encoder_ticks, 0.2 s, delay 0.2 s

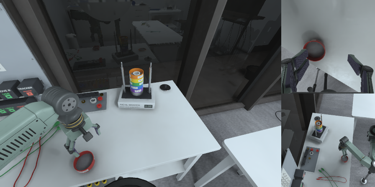R joints -96 97 79 135 77 92 102, 522 149 868, 1 -1 -100, 61 -79 1, 96. Torso joints 619. Base. Head -12 42. Camera 238 -17 1355, 73 -15 -67, -21 -98 0
957,3155,2946,3588,2923,3093,3206,96,619,0,0,2048,1911,2525

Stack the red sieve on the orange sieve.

850,3127,2974,3628,2963,3095,3279,96,619,0,0,2048,1912,2525
